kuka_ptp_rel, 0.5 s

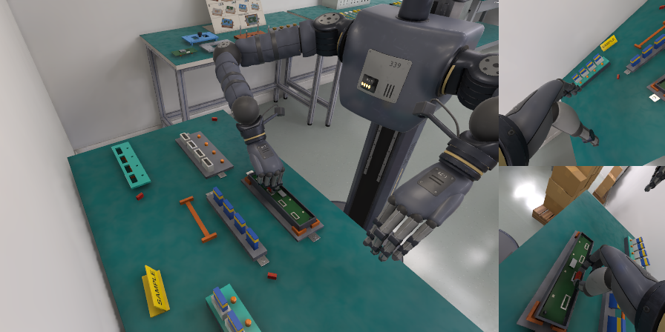R joints 72 45 -85 109 89 -52 -24, 458 -69 51, 0 0 -100, 13 99 0, 7, tips 15 32 125, 15 63 126, 7 45 65, -10 42 57, -22 42 52. L joints 64 66 -45 120 70 -83 34, 505 276 225, 0 0 -100, -97 22 0, 96, tips 15 12 123, 21 -106 124, 4 -106 125, -13 -107 122, -28 -104 102. Torso joints 647. Base. Camera 919 356 646, -51 -57 -64, -75 66 1

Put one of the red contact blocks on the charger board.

R: PTP_REL {A1 -0.46, A2 -0.16, A3 -0.18, A4 -0.42, A5 -0.25, A6 0.37, A7 -0.36}
R: GRIP(0.0)
